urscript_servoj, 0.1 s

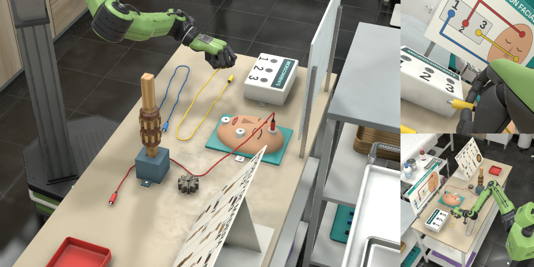R joints -32 87 128 -78 113, 432 -475 83, 34 -30 -89, 59 -67 45, 2, tips 19 34 106, 19 57 108, 6 45 63, -10 43 57. Torso joints 620. Base. Camera -155 -1970 1155, 24 73 -64, 95 -31 0
servoj([-0.5650, 1.5169, 2.2369, -1.3623, 1.9771])
rq_move(250)
set_thumb([0.019, 0.034, 0.106])
set_index([0.019, 0.057, 0.108])
set_middle([0.006, 0.045, 0.063])
set_ring([-0.010, 0.043, 0.057])
set_torso([0.620])
set_base([0.000, 0.000, 0.0000])

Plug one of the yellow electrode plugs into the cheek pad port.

servoj([-0.4732, 1.4767, 2.1855, -1.4480, 1.7854])
rq_move(255)
set_thumb([0.020, 0.041, 0.102])
set_index([0.020, 0.050, 0.104])
set_ring([-0.010, 0.043, 0.056])
set_torso([0.619])
set_base([0.000, 0.000, 0.0001])
